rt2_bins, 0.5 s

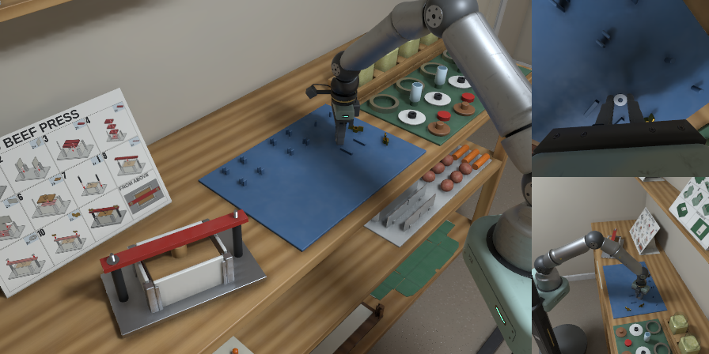R 299 -542 20, 0 0 -100, -8 -100 0, 23. Base. Camera 624 676 892, -7 -77 -63, -99 10 -1

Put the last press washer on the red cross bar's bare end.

0 131 132 158 128 128 128 255 128 128 128
